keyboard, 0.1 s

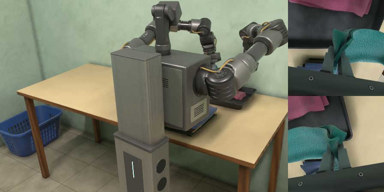R 499 628 1608, -16 98 13, 73 20 -65, 10. L 365 626 1727, 15 98 -14, 72 -21 -66, 10. Base. Camera 797, -2 39 92, 100 6 0

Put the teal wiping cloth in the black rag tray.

R> x5 L> x5 B 2 0 1.3
